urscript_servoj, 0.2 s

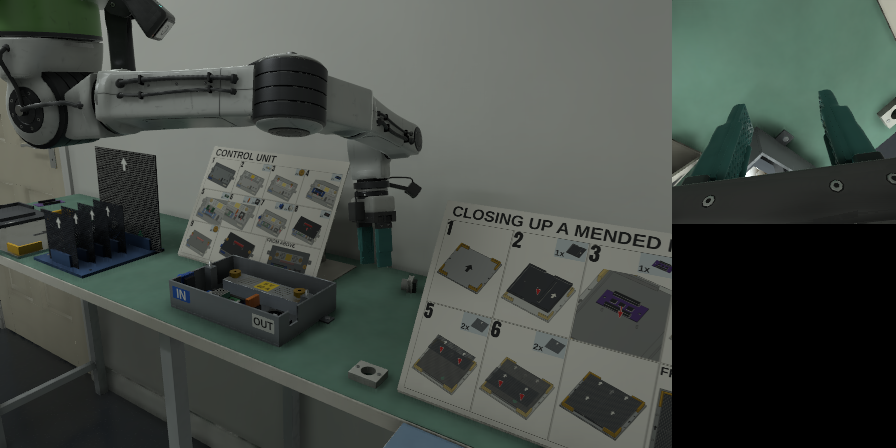R joints 47 96 -107 84 -93 84 39, 840 -105 107, -4 -25 -97, -4 -97 25, 59. Torso joints 448. Base. Camera 350 -887 452, 44 85 -29, 89 -45 1
servoj([0.8284, 1.6700, -1.8733, 1.4664, -1.6171, 1.4653, 0.6849])
rq_move(96)
set_torso([0.448])
set_base([0.000, 0.000, 0.0000])

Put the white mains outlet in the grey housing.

servoj([0.7940, 1.6367, -1.8554, 1.3441, -1.5487, 1.4983, 0.9400])
